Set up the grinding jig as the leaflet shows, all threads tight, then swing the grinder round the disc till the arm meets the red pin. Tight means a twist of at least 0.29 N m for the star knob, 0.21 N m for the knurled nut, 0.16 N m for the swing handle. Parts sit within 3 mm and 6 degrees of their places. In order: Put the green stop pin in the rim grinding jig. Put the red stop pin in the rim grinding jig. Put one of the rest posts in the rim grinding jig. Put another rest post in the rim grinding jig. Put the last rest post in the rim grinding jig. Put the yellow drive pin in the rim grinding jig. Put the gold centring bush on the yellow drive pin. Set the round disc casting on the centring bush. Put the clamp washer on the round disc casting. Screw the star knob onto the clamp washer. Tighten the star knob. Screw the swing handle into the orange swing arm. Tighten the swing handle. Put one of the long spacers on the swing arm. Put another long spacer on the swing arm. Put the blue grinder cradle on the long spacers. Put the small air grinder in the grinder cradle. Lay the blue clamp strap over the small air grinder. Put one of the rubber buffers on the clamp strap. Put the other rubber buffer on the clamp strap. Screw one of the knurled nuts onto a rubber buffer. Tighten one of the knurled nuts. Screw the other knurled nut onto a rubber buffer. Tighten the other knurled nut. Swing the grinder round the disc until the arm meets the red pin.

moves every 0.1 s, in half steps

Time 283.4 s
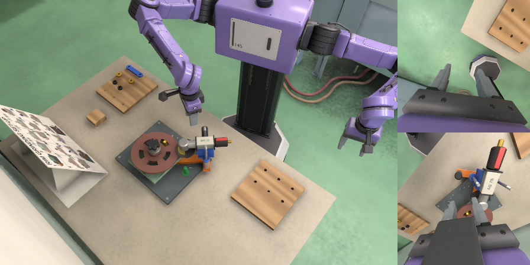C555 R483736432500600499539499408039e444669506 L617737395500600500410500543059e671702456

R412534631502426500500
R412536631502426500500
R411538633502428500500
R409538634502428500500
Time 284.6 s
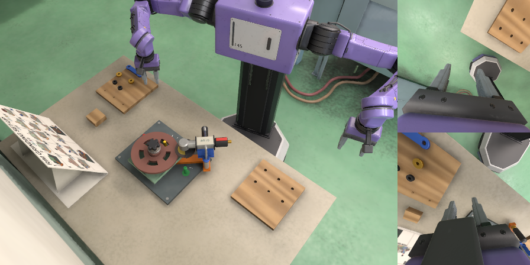C555 R440754494501600498600499504039e435718580 L617737395500600500409500543059e671702456

R412548633504430504500
R411548633504430504500
R412550631504432504500
R414552627504432502500
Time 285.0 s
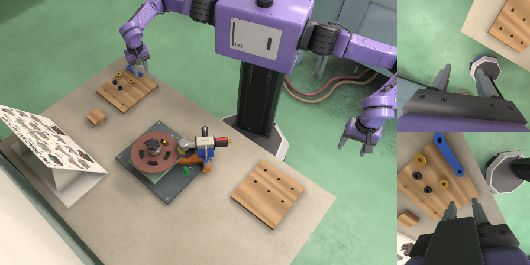C555 R424763519501600498588500548039e451724597 L618738395500600500409500543059e671702456

R424550612502440502500
R438544590502452502500
R458536562502466502500
R474526539502480502500
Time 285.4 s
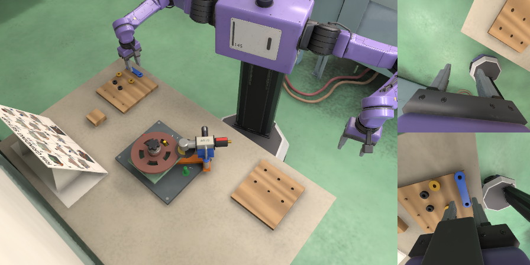C555 R413771535501600499569500572039e460722604 L618738395500600500409500543059e671702456

R488516519
hold
hold
hold
hold
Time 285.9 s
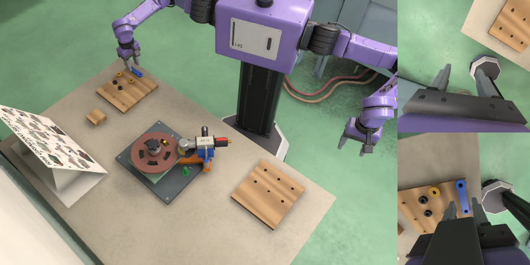C555 R411773537500600500566500575039e461722605 L618738395500600500409500543059e671702456

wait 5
R500502498
hold
hold
hold
R500514498
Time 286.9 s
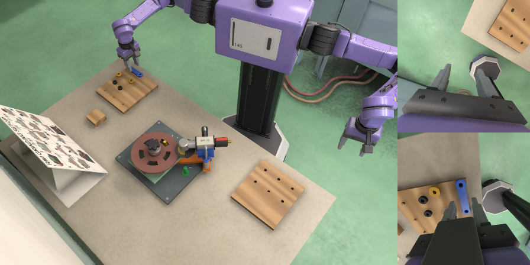C555 R411773537500600500566500575039e461722605 L618738395500600500409500543059e671702456

R500528498
R500540498
R500540500
R500528500
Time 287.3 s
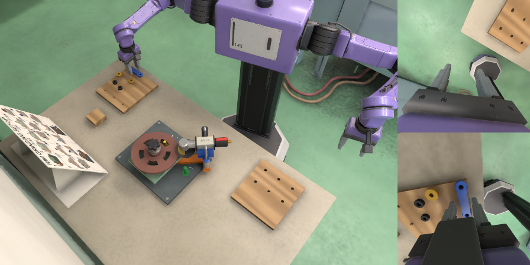C555 R411778537500600500566500575039e461723604 L618738395500600500409500543059e671702456

hold
hold
hold
R500500500500498500461
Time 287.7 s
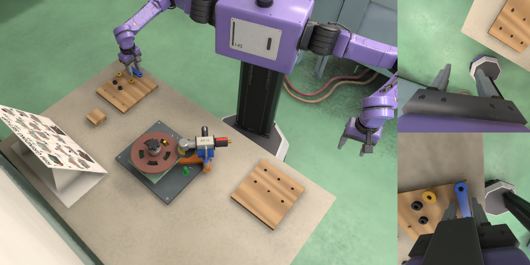C555 R411780537500600500566500575039e461724604 L618738395500600500409500543059e671702456

hold
hold
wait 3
R502498500
R503486494500502500500
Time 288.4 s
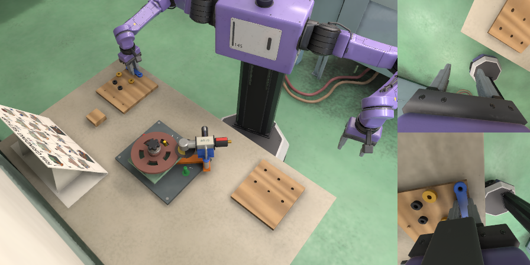C555 R412780537500600500566500575021e461724604 L618738395500600500409500543059e671702456

R511472485500504500500e496502496
R526458461500508500500
R544452437500512500500
R564446411500516500500
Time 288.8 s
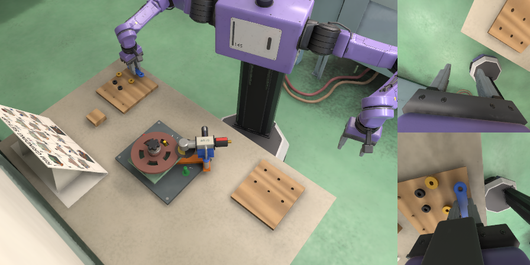C555 R415775531500600500569500573021e459724603 L618737395500600500409500543059e671702456

R576442394500520500500
R585440383500524500500
R589442379500524498500
R588444377500524498500
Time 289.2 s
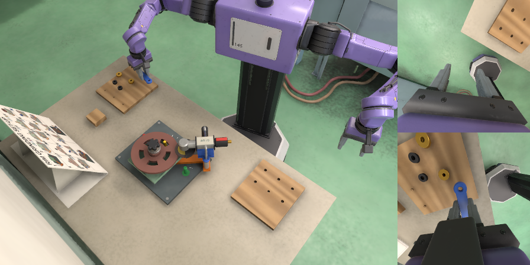C555 R430764510500600500579500562021e447721594 L618738395500600500409500543059e671702456

R590446375498524498500
R588446375498524500500
R588448377498524500500
R587448379498524500500
